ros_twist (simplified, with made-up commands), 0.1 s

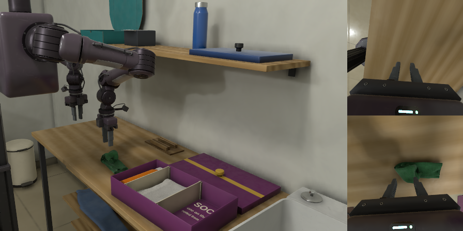R 357 -18 95, 0 0 -100, -7 -100 0, 45. L 370 333 120, 0 0 -100, 97 24 0, 26. Base. Camera -269 -1209 607, 62 73 -28, 77 -64 2

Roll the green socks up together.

right_twist: {linear: {x: -0.001, y: 0.024, z: -0.020}, angular: {x: -0.35, y: 0.00, z: 0.00}}
right_gripper: {position: 0.050}
left_twist: {linear: {x: 0.000, y: 0.000, z: 0.000}, angular: {x: 0.00, y: 0.00, z: 0.00}}
left_gripper: {position: 0.026}
cmd_vel: {linear: {x: 0.000, y: 0.000}, angular: {z: 0.00}}
